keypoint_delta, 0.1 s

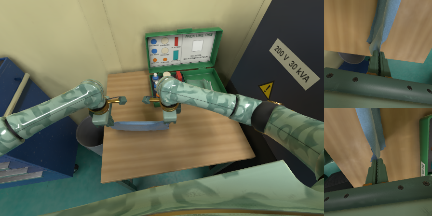R 27 565 315, 1 100 3, -6 -3 100, 2. L -221 565 302, 2 100 3, 7 3 -100, 2. Base. Head -11 56. Camera 687, 0 83 56, 100 0 0

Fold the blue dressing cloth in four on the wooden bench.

R499487512500501496500501505 L497486514502501495501501504 B500500500 E500500
